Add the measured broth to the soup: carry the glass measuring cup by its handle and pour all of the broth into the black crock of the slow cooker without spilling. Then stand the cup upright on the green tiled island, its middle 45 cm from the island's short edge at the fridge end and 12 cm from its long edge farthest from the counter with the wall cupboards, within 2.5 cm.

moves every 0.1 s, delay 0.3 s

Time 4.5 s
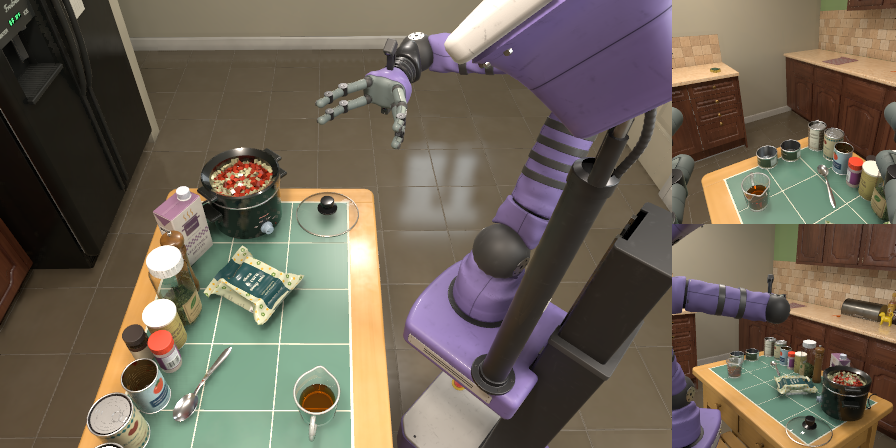C546 R509619427451507413413501549126t518426647i518574647m482574647r482426647e615609447

hold
Re505506510
Re511515525
Re513522534
Re511525536
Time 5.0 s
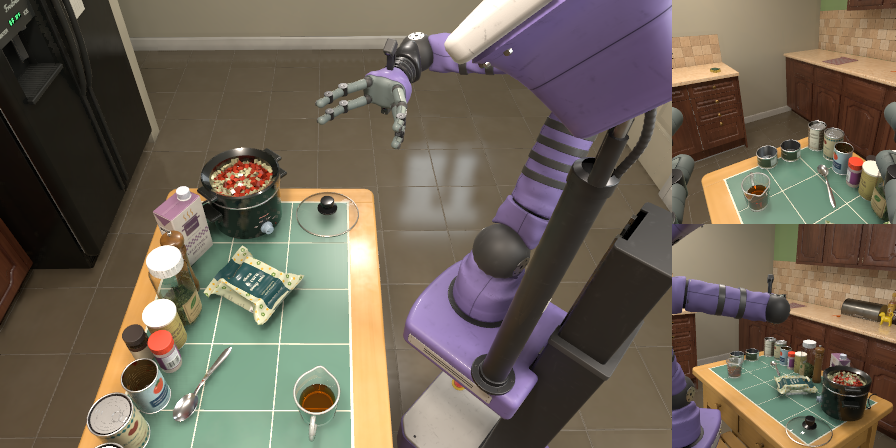C546 R509619427451507413413501550126t518426647i518574647m482574647r482426647e615609447

Re509527536
Re506527534
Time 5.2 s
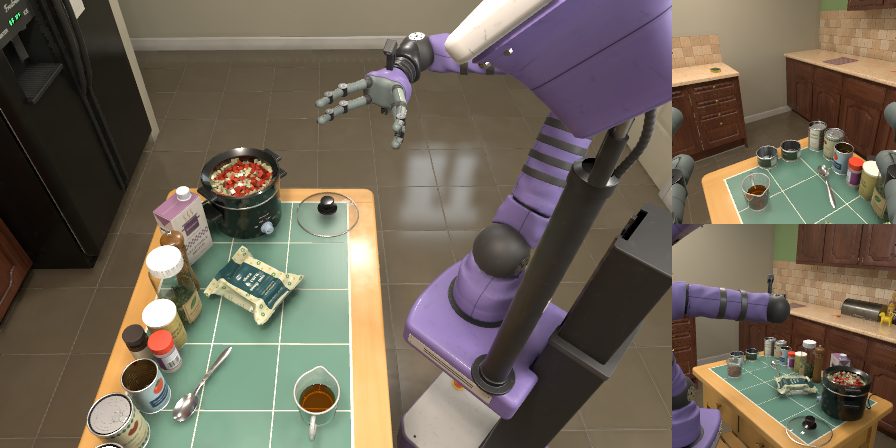C546 R509619427451507413413501549126t518426647i518574647m482574647r482426647e618612453

Re503528532
Re500528531
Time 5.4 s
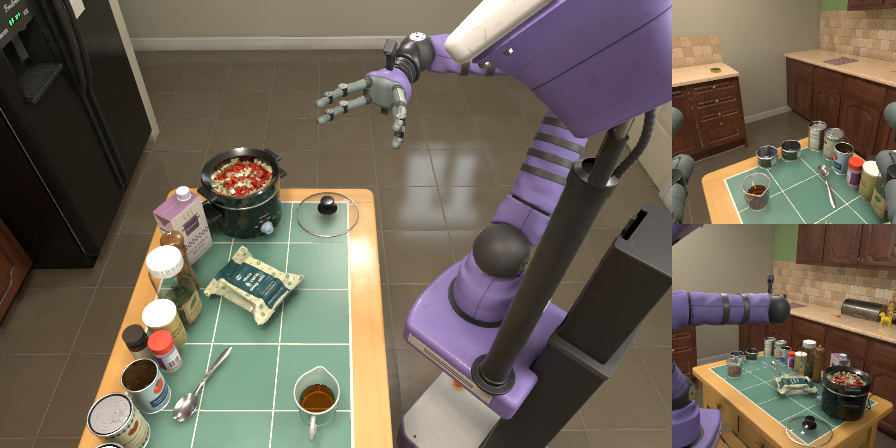C546 R509619427451507413413501549126t518426647i518574647m482574647r482426647e620618461

Re497528530
Re495528528
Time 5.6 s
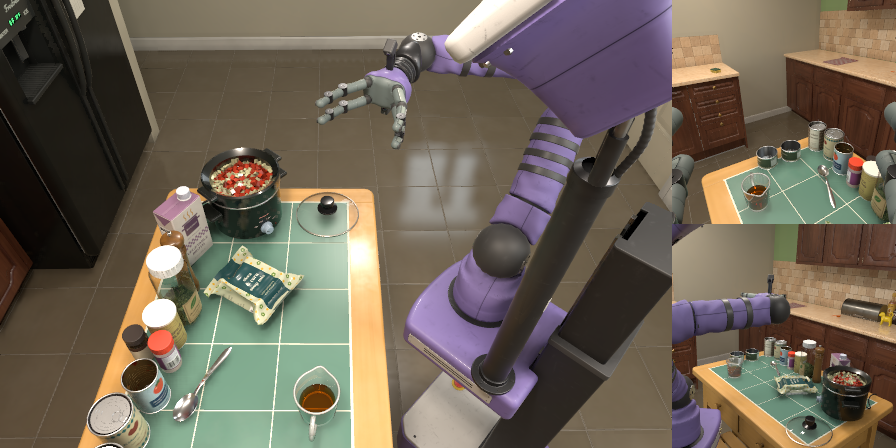C546 R509619427451507413413501549126t518426647i518574647m482574647r482426647e621624468

Re493528526
Rt500502500i500499500m500499500r500501500e491526523
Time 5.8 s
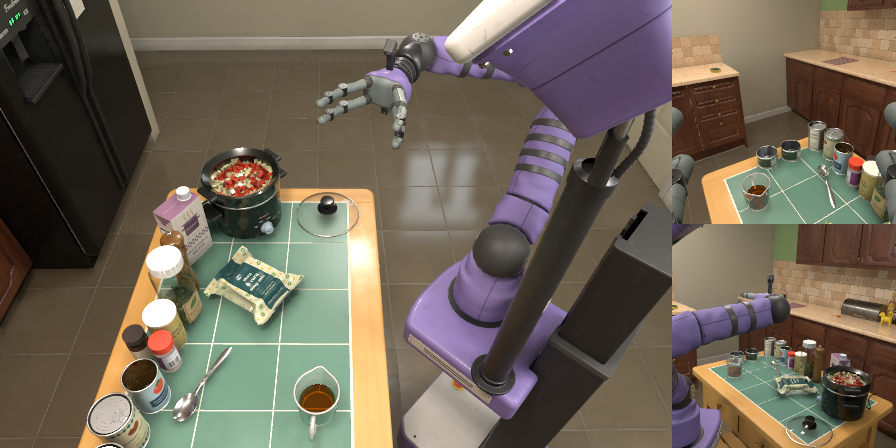C546 R509619427451507413413501549126t518426647i518574647m482574647r482426647e621630476

R495500495500503499500t500507500i500493500m500493500r500507500e494513512
R488501488501506498500t500512500i500488500m500488500r500512500
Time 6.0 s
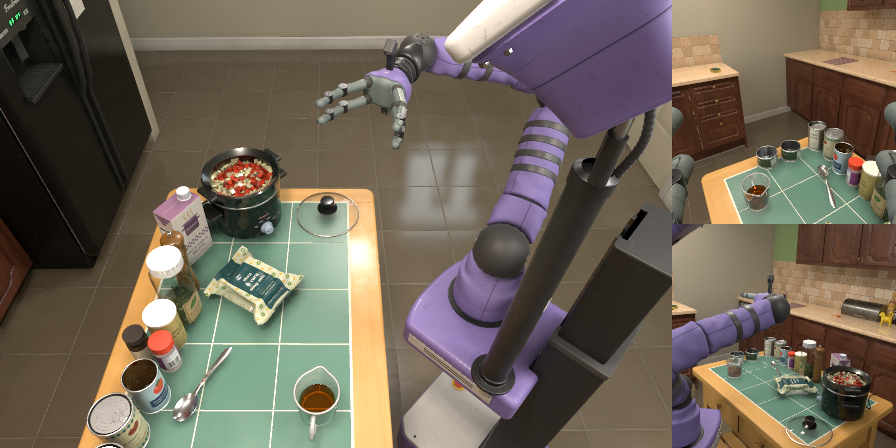C546 R509619427451507413413501549126t518426647i518574647m482574647r482426647e620636482

R479502478501511497500t500511500i500489500m500489500r500511500
R471504471500515496500t500508499i500490499m500490499r500510499
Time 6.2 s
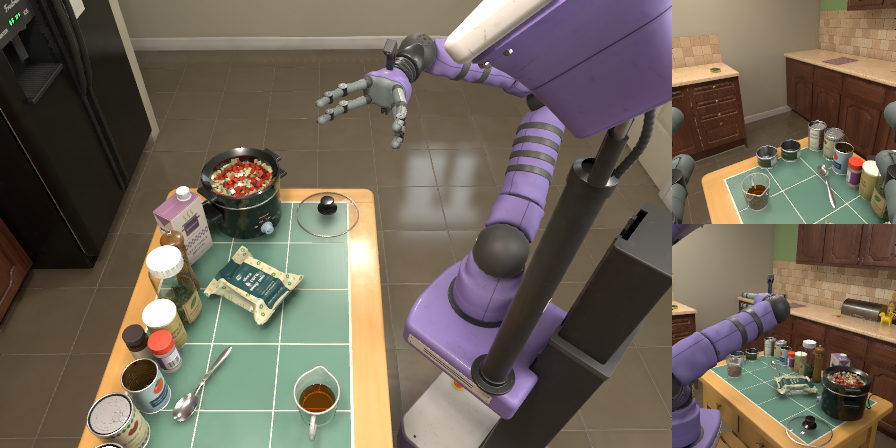C546 R508619427450507414413501550126t518428647i518573647m482573647r482427647e618642487

R466506464500518495500t500506500i500491500m500491500r500509500
R462507458499521494500t500505500i500496500m500496500r500504500
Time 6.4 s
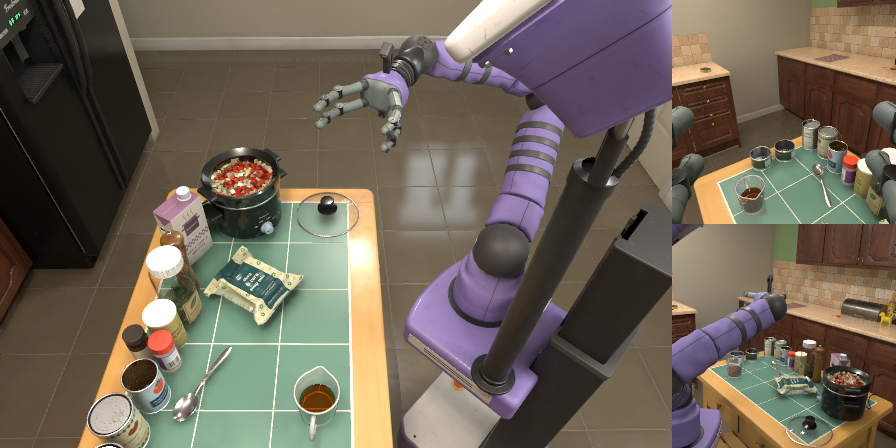C546 R505619424445509417416502555112t518436647i518564647m482564647r482436647e617641487

R463510454497523494500
R466514452496523494500t500502501i500488500m500488500r500512500
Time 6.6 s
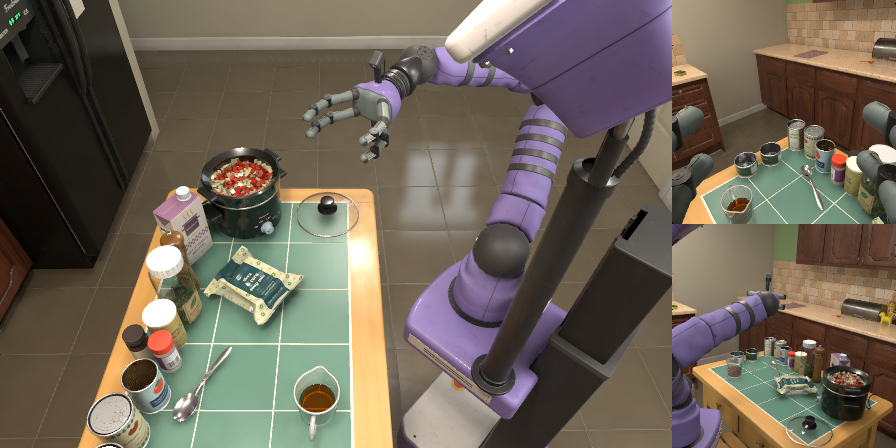C546 R497620417436510424424505565101t518441647i518558647m482558647r482442647e617635483

R471517450495522494500t500497500i500499500m500499500r500501500
R475520448494522493500t500502500i500500499m500500499r500500499
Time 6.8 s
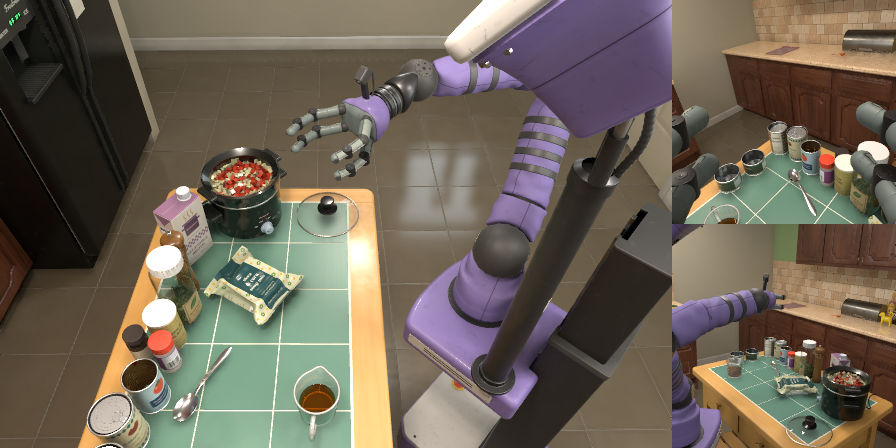C546 R489622407425513435436509576095t518444647i518555647m482555647r482445647e615626475

R480524447493523493500i500504500m500504500r500496500
R485528448493523492500
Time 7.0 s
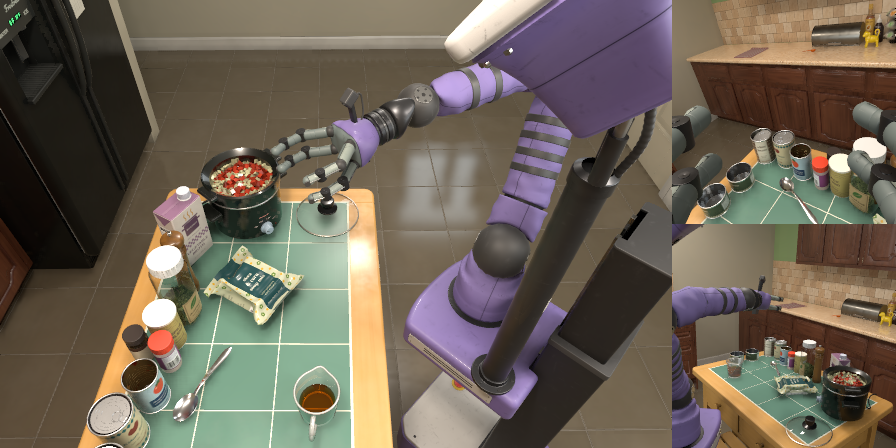C546 R481625397416515448450514586089t518445647i518550647m482550647r482450647e611618466

R490533450493522492500
R495537451493522491500
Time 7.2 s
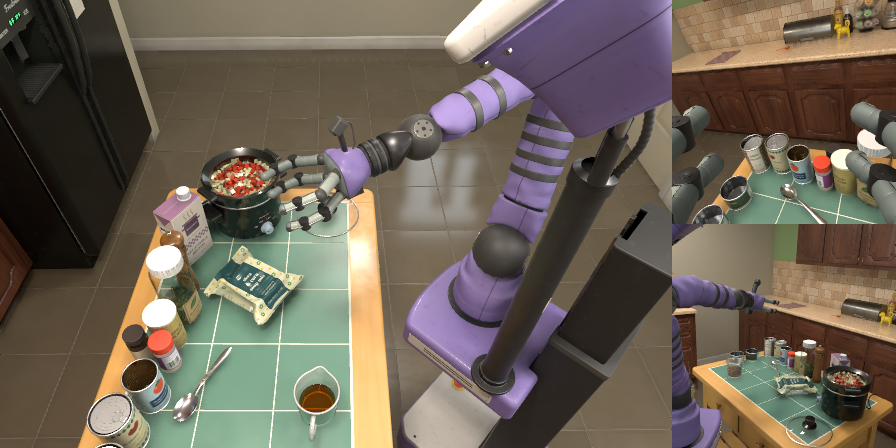C546 R476630386409518463466521592091t518445647i518552647m482552647r482448647e606609453

R502538453494522490500
R508540455496522490500
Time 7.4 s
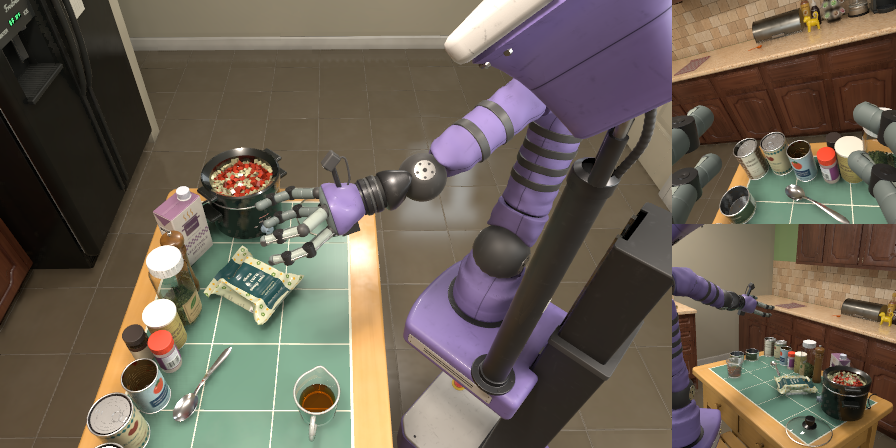C546 R473637375405522478485528595090t518447647i518553647m482553647r482447647e601602436

R513541458498522490500
R517542461500522489500
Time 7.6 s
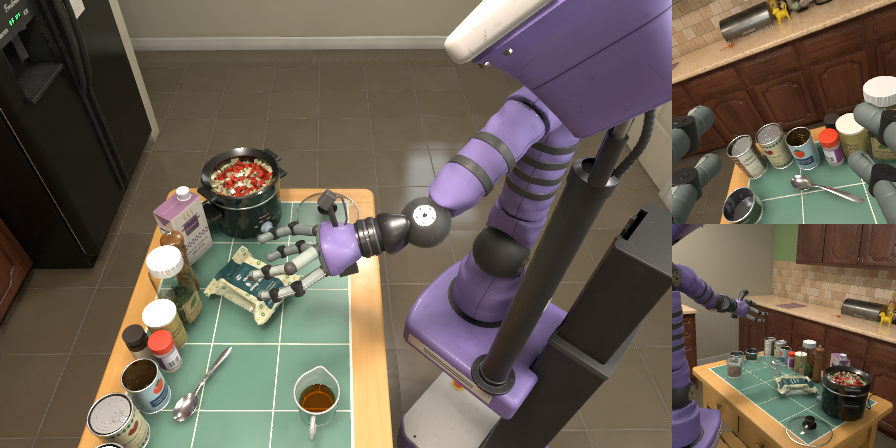C546 R472646365404528493503533594090t518447647i518553647m482553647r482447647e593599424

R523541464503522489500
R527541467505522489500e472520440
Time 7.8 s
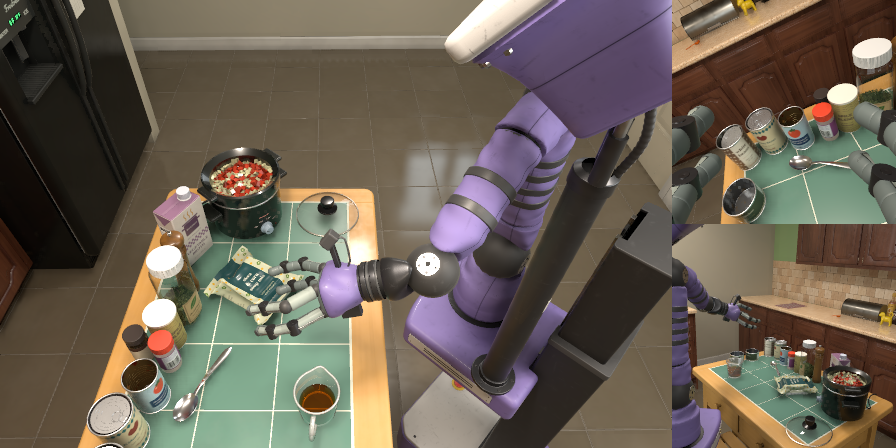C546 R474655356407536508521535591090t518447647i518553647m482553647r482447647e583598412

R530541470507521490500e473526441
R533540473510520490500e472532444
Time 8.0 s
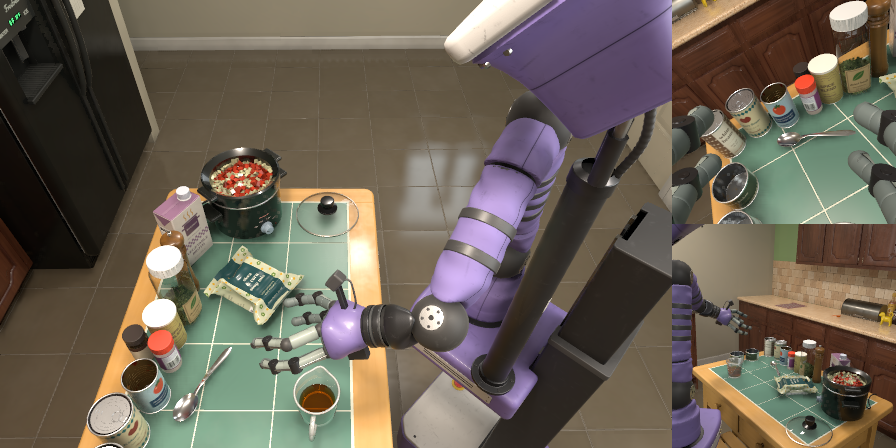C546 R479665347413543523539531587090t518447647i518553647m482553647r482447647e574600400

R529540480510518491500e474534450
R524539484509515493500e479533457
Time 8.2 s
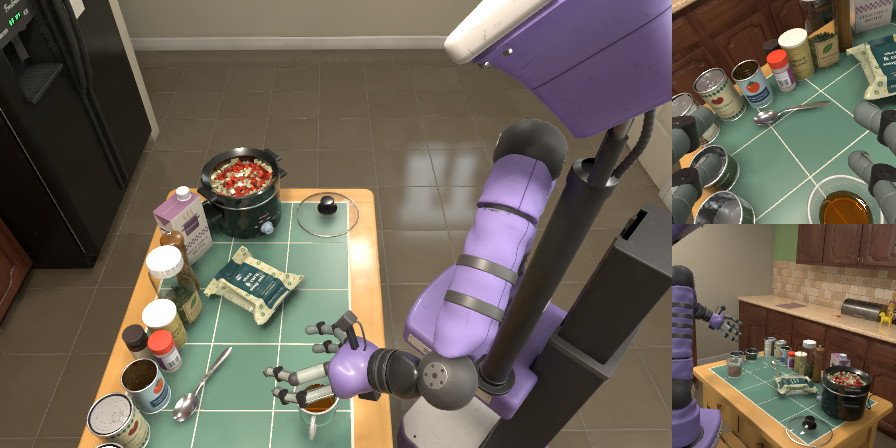C546 R484672342420548535551526582090t518447647i518553647m482553647r482447647e568604386

R517536490507511495500e483529467
R510532496505507497500e486523478
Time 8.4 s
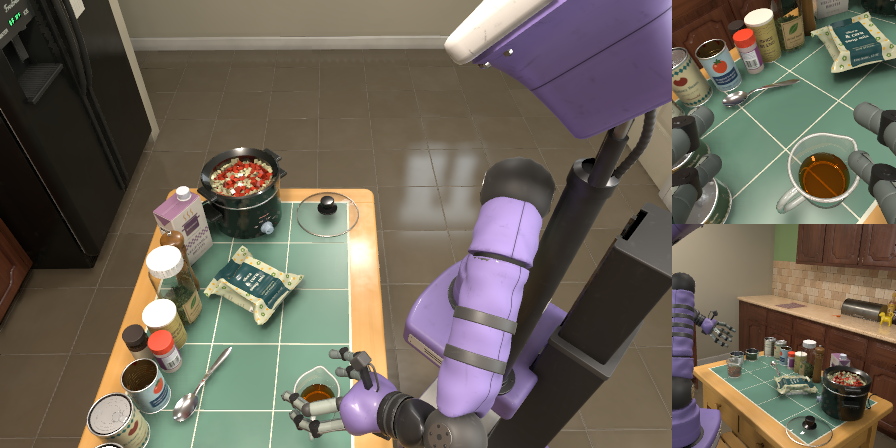C546 R493683335433551554568513572090t518447647i518553647m482553647r482447647e562611374

R507525498503504498500
R504519499
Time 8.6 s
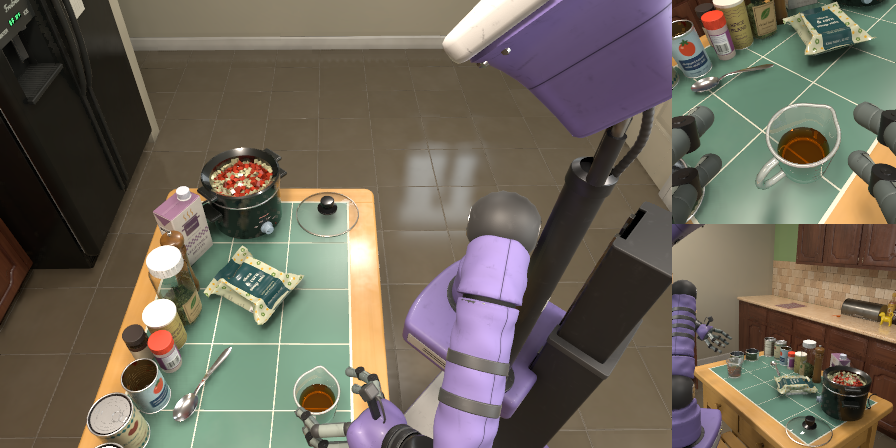C546 R498692333441550564575505566090t518447647i518553647m482553647r482447647e557619364

R502510499501500499500
R500503500
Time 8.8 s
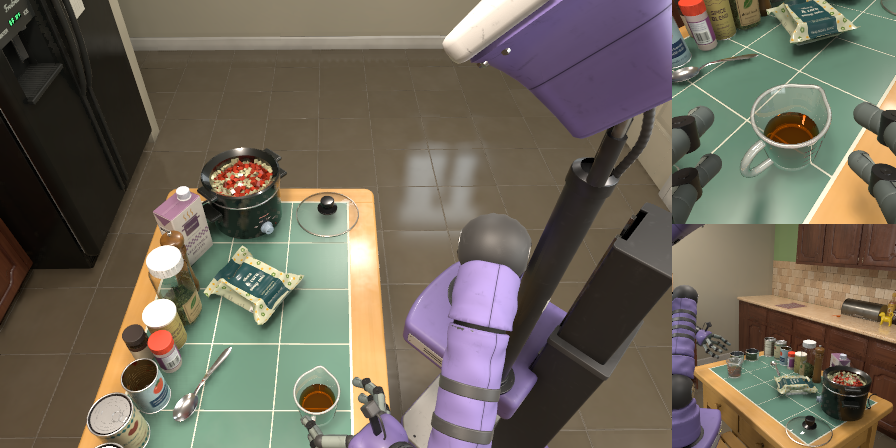C546 R500699333446549568579501562090t518447647i518553647m482553647r482447647e554624359

hold
hold
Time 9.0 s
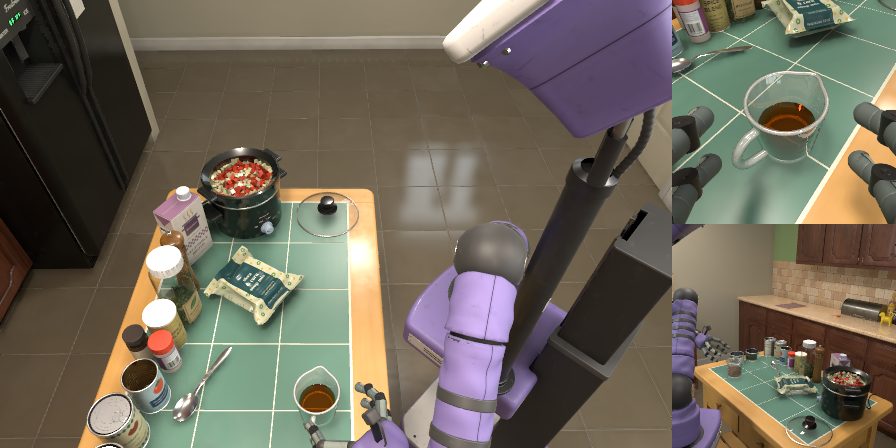C546 R501702332446549569579501561090t518447647i518553647m482553647r482447647e552626357

R499499502
R499499502
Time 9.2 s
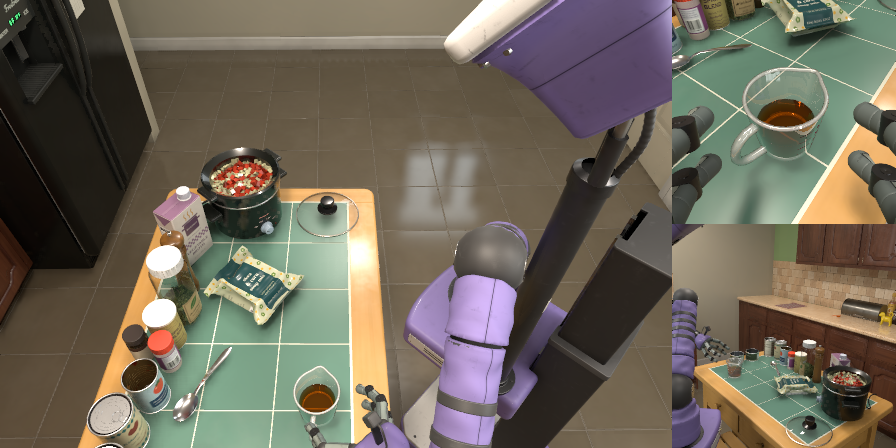C546 R501703332446548569579499562090t518447647i518553647m482553647r482447647e552627356

R498501501500500501500
R498505500502500502500
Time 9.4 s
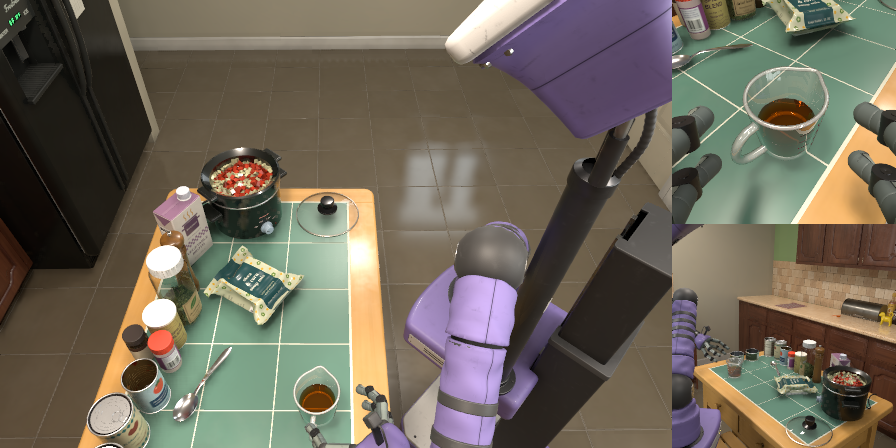C546 R501702332446548569579499562090t518447647i518553647m482553647r482447647e552627356

R497510499506500504500
R495516498509500507500e491524482
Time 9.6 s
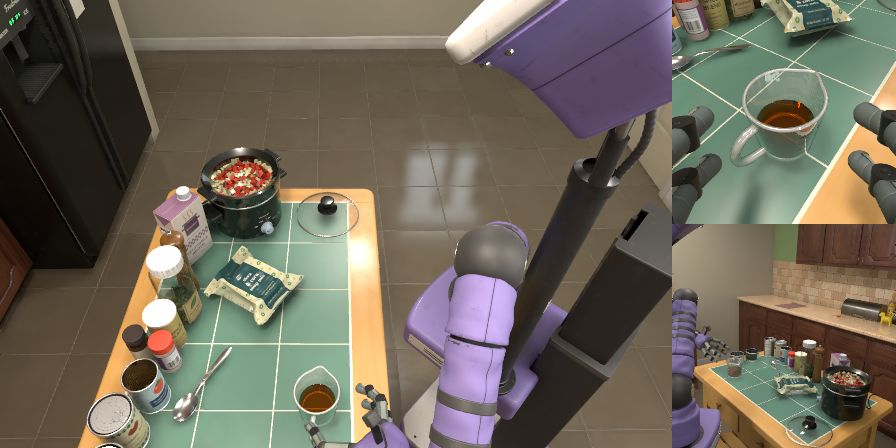C546 R501702332447548569579500561090t518447647i518553647m482553647r482447647e552627356

R493520497512500510500e486532479
R492523497513499511500e485538478
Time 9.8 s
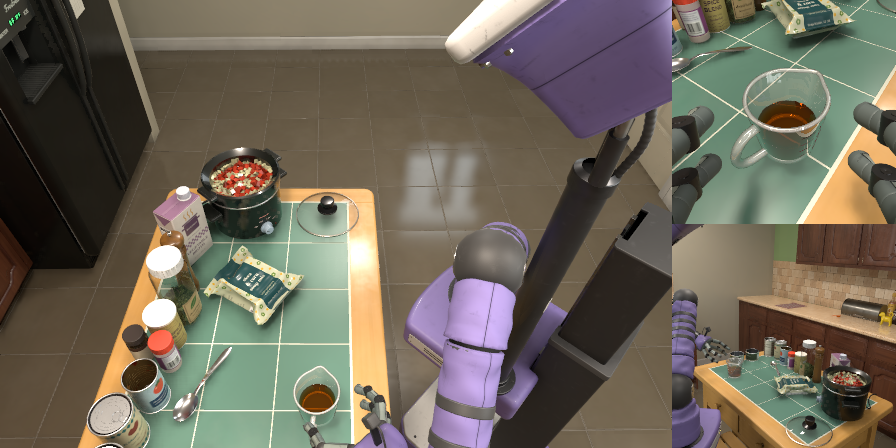C546 R500703332446547570579500561090t518447647i518553647m482553647r482447647e552628355

R493523501512499509500e489535481
R493519509509500506500e496522487
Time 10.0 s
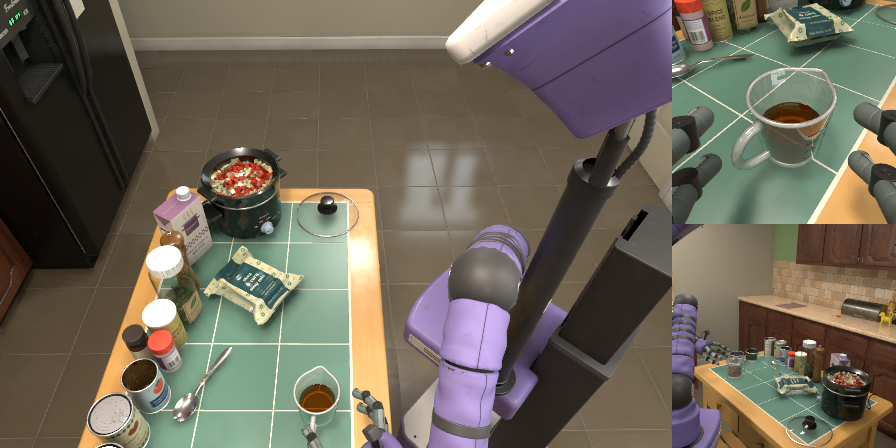C546 R499708332443536574579500561090t518447647i518553647m482553647r482447647e550633352

R496514516505500504500
R501508518502500502500
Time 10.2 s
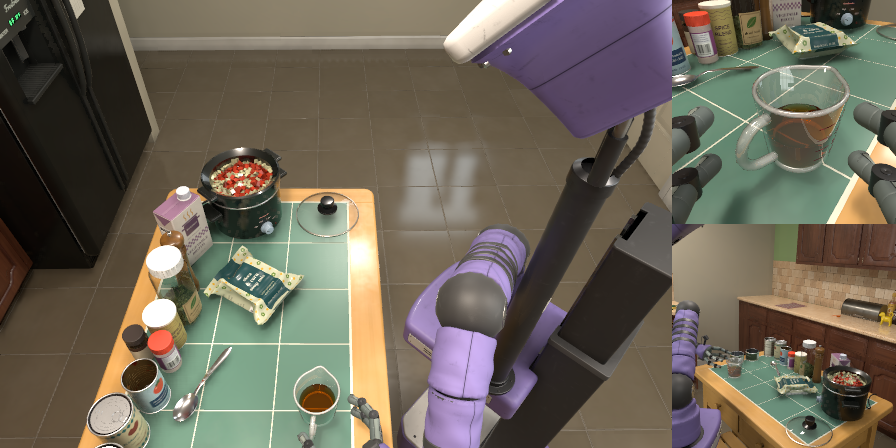C546 R497713332440524576579500562090t518447647i518553647m482553647r482447647e547641347

R506504514
R511501506
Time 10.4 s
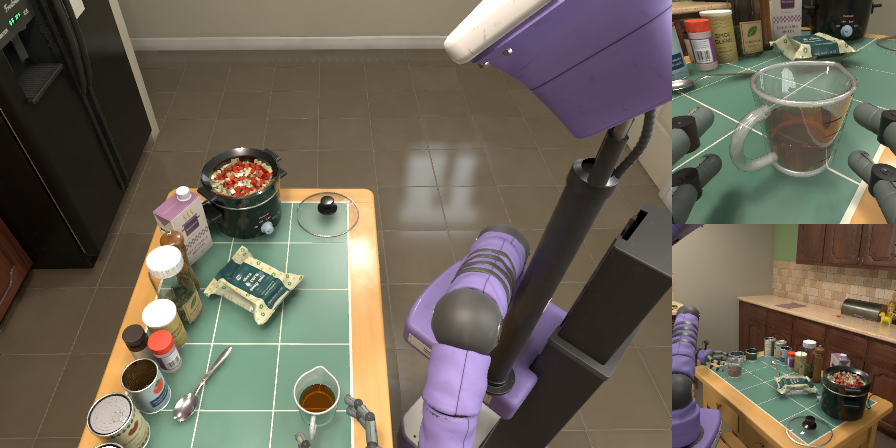C546 R495716334440517578579500561090t518447647i518553647m482553647r482447647e546647344

R514500501e500498502
R514499500r500501500
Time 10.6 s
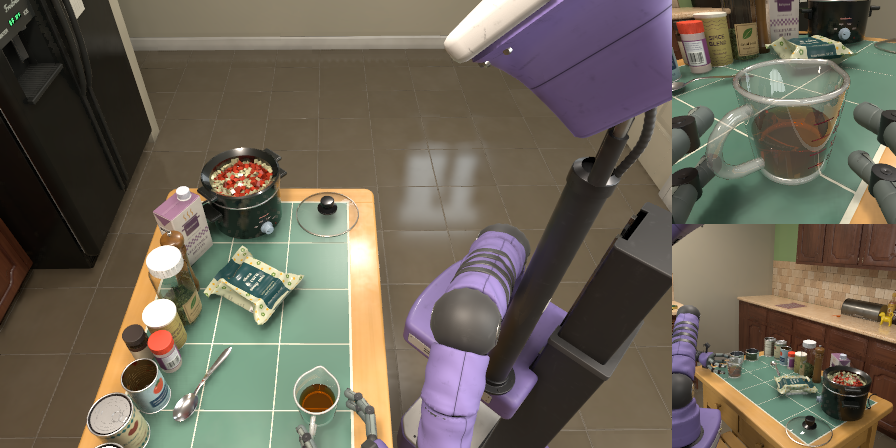C546 R496718338439515578579500561090t518447647i518553647m482553647r482447647e545647344

R513500500
R514500500r500502500e501499500
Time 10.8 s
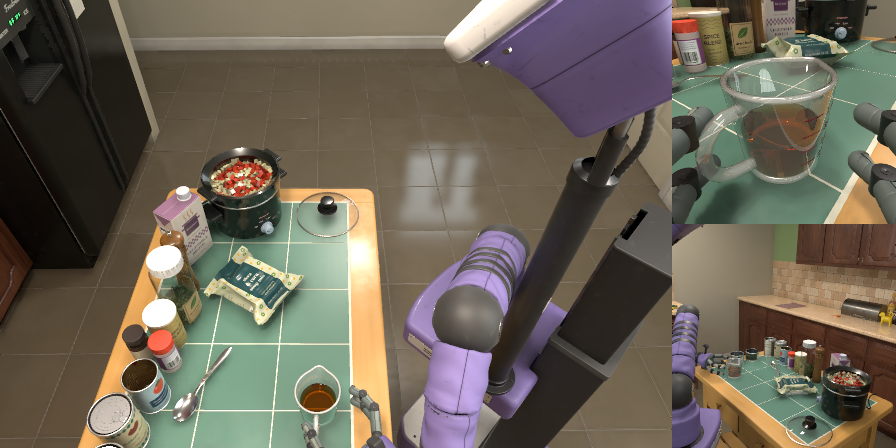C546 R499718339439516578579500562090t518447647i518553647m482553647r482446647e546646344

R513500502e499499501
R512500503t500501500e501498501
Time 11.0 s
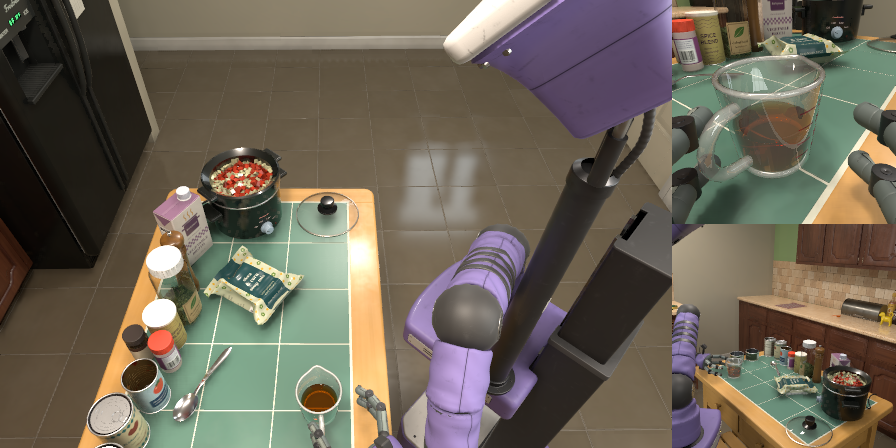C546 R501718339439516578579500561090t518447647i518553647m482553647r482446647e546645345

R513499503t500501500e502498500
R511499503t500501499e499499501
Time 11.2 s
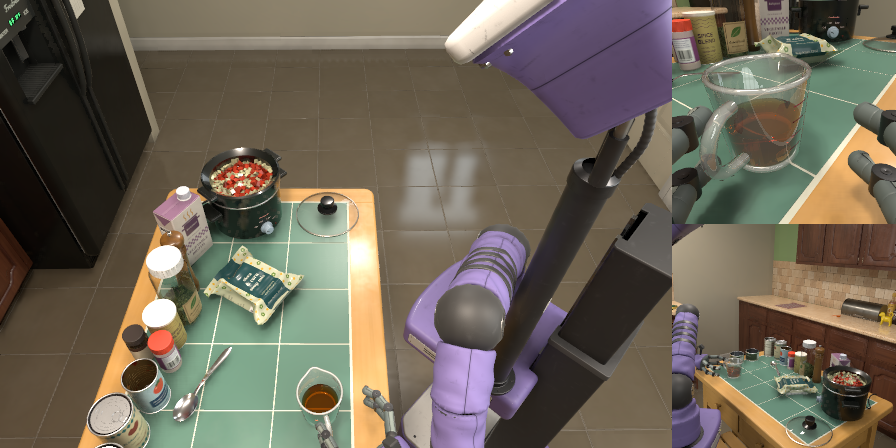C546 R504718339439516578579500562090t518447647i518553647m482553647r482446647e546645344

R507500503r500501499e497500502
R503500502r500501500
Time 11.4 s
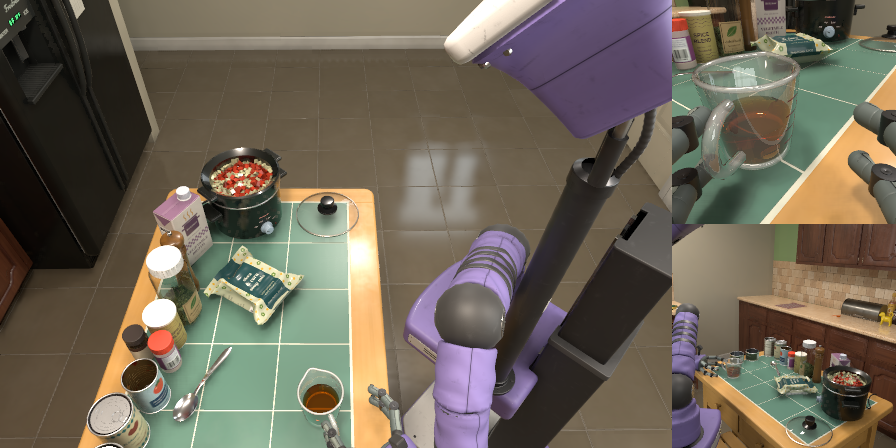C546 R507718339439516578579500561090t518447647i518553647m482553647r482447647e547645345

Rr500499500
hold
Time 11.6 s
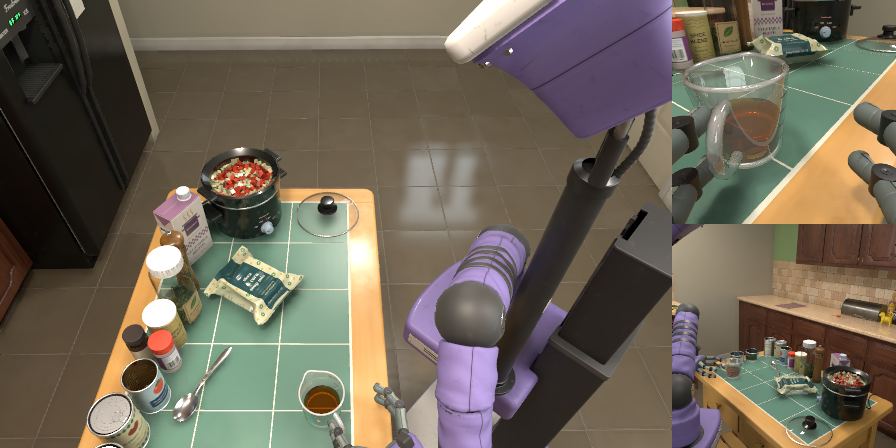C546 R509718340439516578579500561090t518447646i518553647m482553647r482447647e547644345

Rt500500501
R499500499t500504501i500496500m500496500r500505500
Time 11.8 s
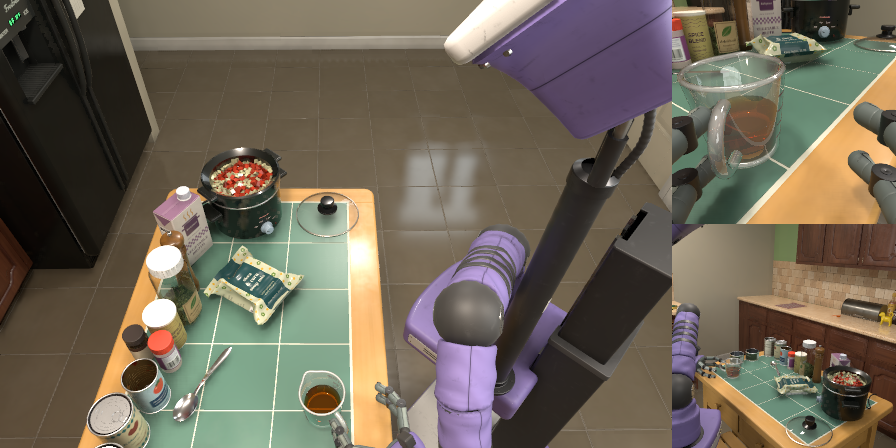C546 R510718340439516578579500561090t518447646i518553647m482553647r482447646e546644345

R494500495t500510501i500491500m500491500r500511500
R489500491t500511500i500489500m500489500r500512500e502505495
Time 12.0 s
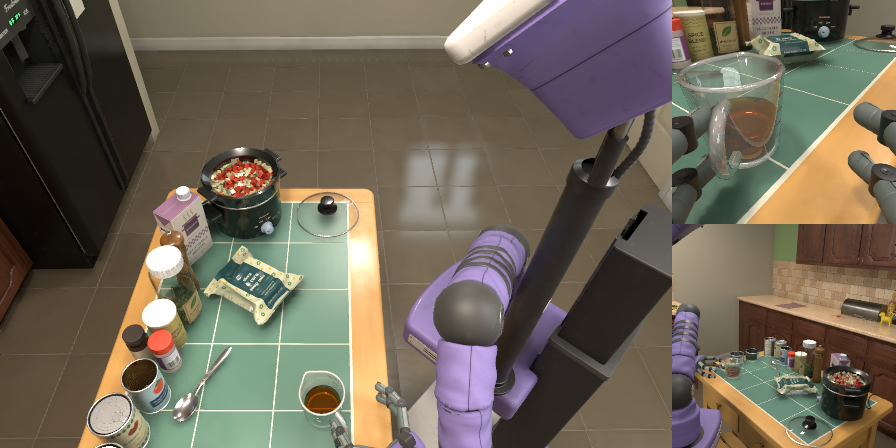C546 R510718340439516578579500561090t518447646i518553647m482553647r482447647e546644345

R486501489i500489500m500489500r500512500
R487501489t500504500i500489500m500489500r500512500
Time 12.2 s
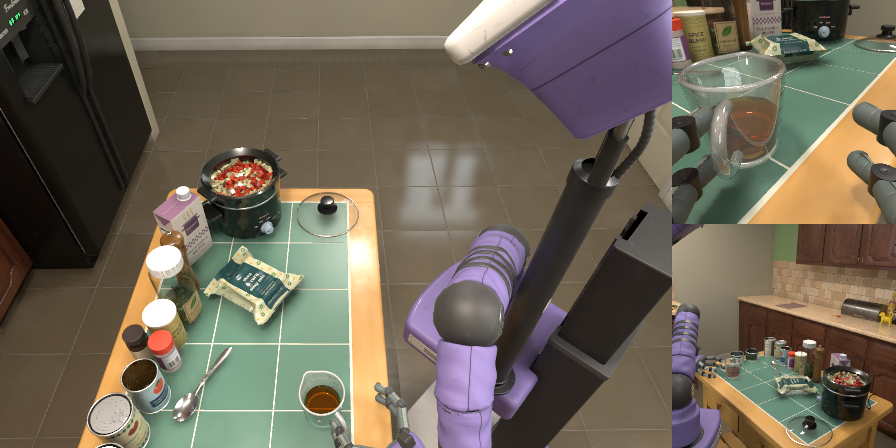C546 R510718340439516578579500561088t518448647i518553647m482553647r482447647e546644345

R488500491t500503500i500488500m500488500r500512500
R492500494t500506500i500488500m500488500r500512500
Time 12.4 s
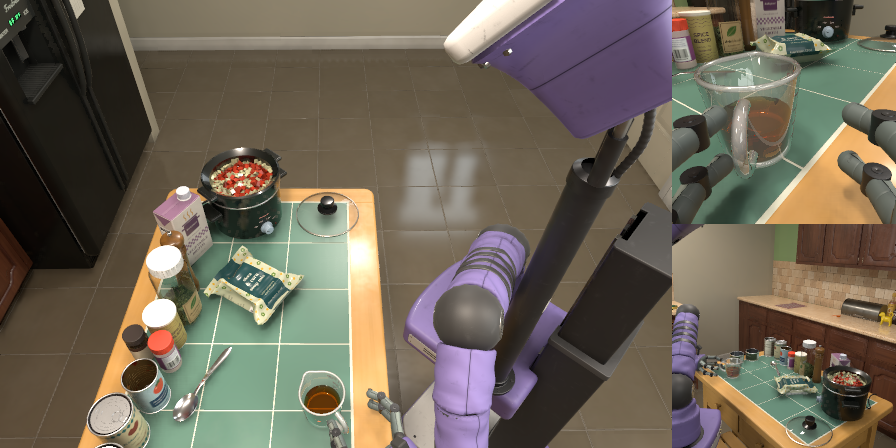C546 R507718338440516578579500561071t518457647i518544647m482544647r482457647e546645344

R497500497t500511500i500488500m500488500r500512500
Rt500512500i500489500m500489500r500505500
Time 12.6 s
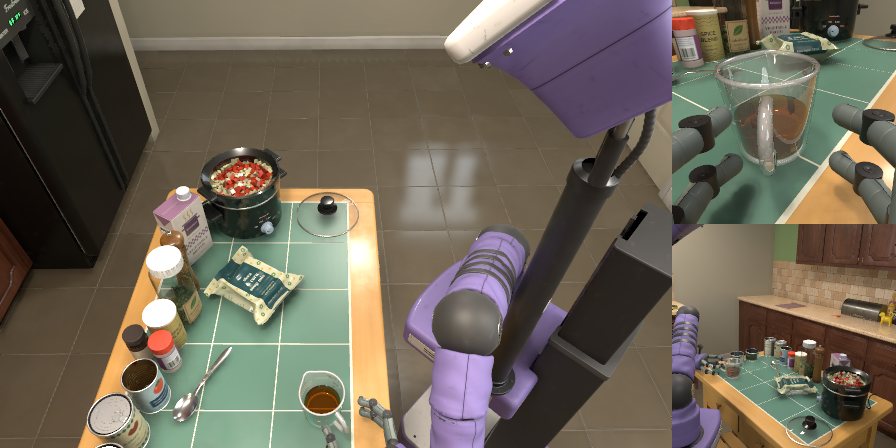C546 R504718335440516578579500561062t518459647i518538647m482538647r482464647e546647343

Rt500512500i500494500m500494500r500505500
Rt500502499i500496499m500496499r500504499
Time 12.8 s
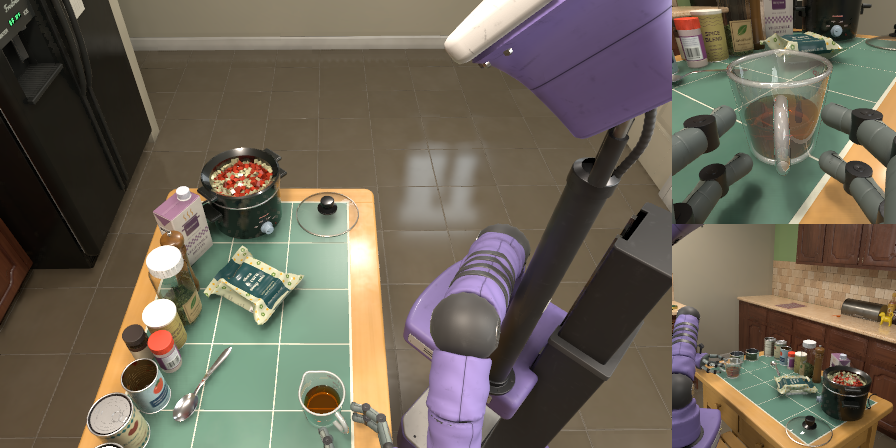C546 R502718334440516578579500561051t518463647i518531647m482531647r482471647e545648343

Rt500511496i500483494m500483494r500519494
Rt500504500i500498500m500498500r500502500
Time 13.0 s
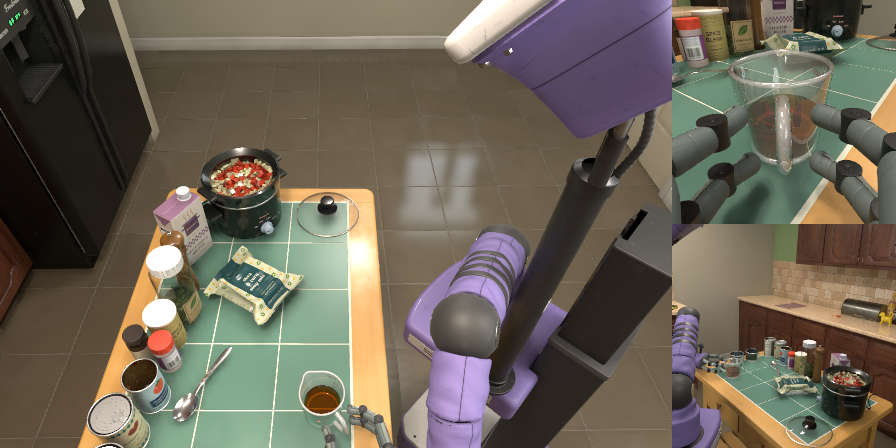C546 R502718334440516578579500561036t518471647i518524647m482524647r482475647e545648343

Rt500509498i500490497m500490497r500509497
Rt500498502i500503503m500503503r500496503
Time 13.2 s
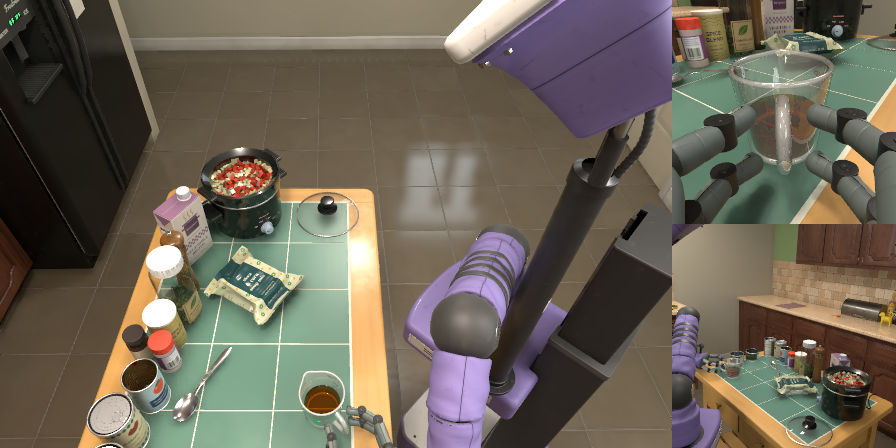C546 R502718334439516578579500561031t518474646i518522646m482522646r482478646e545648343

Rt500502501i500499502m500499502r500501502
Ri500499502m500499502r500500502
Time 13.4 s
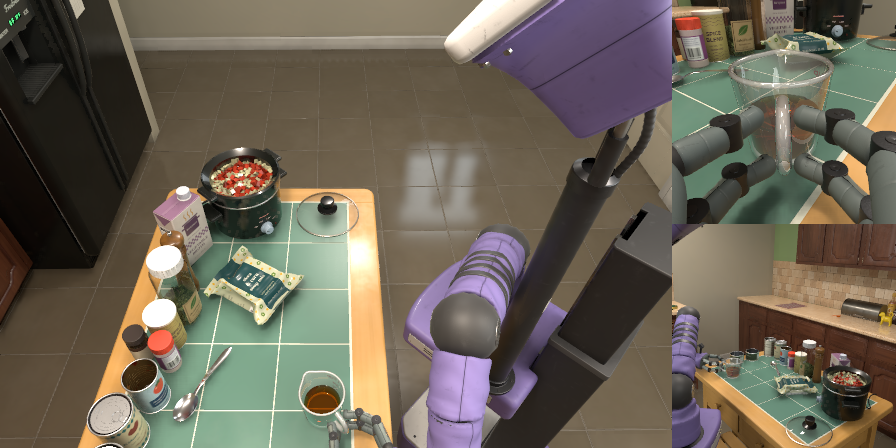C546 R502718334439516578579500561019t518480645i518515645m482515645r482485645e545648343

Rt500504500i500496500m500496500r500504500
Rt500504500i500495500m500495500r500505500
Rt500504500i500495500m500495500
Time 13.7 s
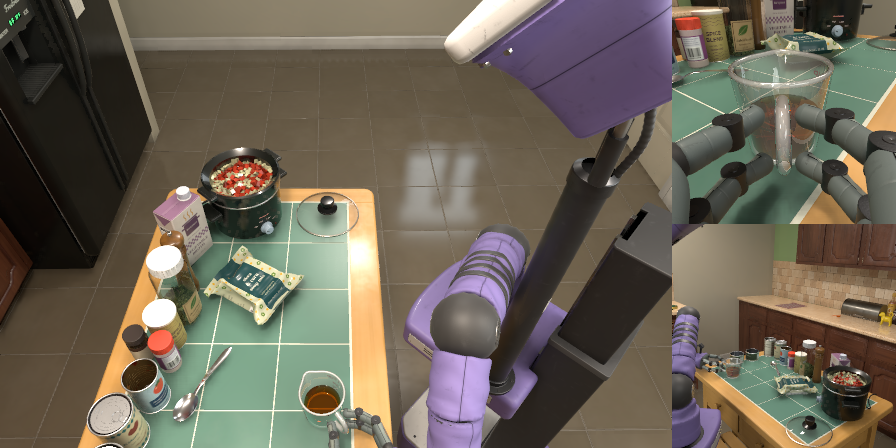C546 R502718334439516578579500561018t518481646i518515647m482515647r482485646e545648343

Rt500504500i500495500m500495500r500504500
Rt500504501i500499500m500500499r500499500
